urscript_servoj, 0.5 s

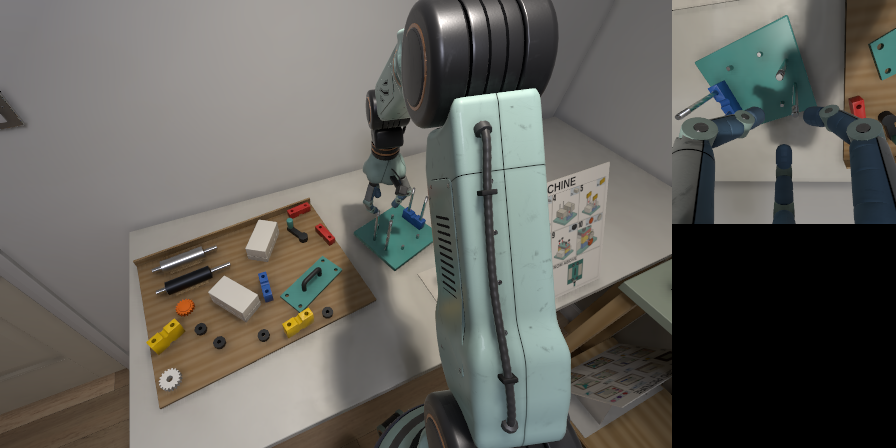R joints 33 28 96 0 48 -71, 418 -298 154, -2 -7 -100, 79 61 -6, 44, tips 0 -30 147, 26 15 147, -26 15 147. Torso joints 273. Base. Head -39 48. Camera 34 160 721, 52 -42 -74, -63 -78 0
servoj([0.5742, 0.4894, 1.6835, 0.0083, 0.8312, -1.2395])
rq_move(177)
set_thumb([0.000, -0.030, 0.147])
set_index([0.026, 0.015, 0.147])
set_middle([-0.026, 0.015, 0.147])
set_torso([0.273])
set_base([0.000, 0.000, 0.0000])
set_head([-0.6803, 0.8376])

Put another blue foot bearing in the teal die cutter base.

servoj([0.4320, 0.4539, 1.8005, 0.0099, 0.7508, -0.4399])
rq_move(176)
set_base([0.000, 0.000, -0.0003])
set_head([-0.6778, 0.8381])
